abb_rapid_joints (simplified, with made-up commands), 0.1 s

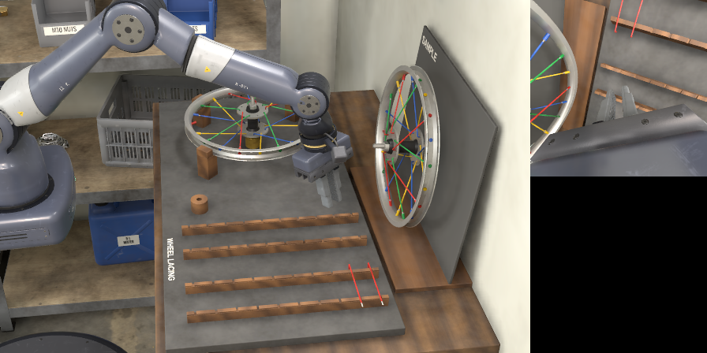R joints 17 58 50 -2 60 44, 682 -196 124, 20 -9 -98, -85 -50 -13, 14. Torso joints 542. Base. Camera 334 -1432 1036, 14 82 -56, 98 -17 0
MoveAbsJ [17.1,58.0,50.0,-1.5,59.5,43.6], v10, fine, tool0;
g_MoveTo 14.3;
Set_torso [541.9];
Set_base [0.0,0.0,0.0];

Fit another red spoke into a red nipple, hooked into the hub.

MoveAbsJ [21.9,61.5,44.9,-1.7,59.3,53.1], v400, fine, tool0;
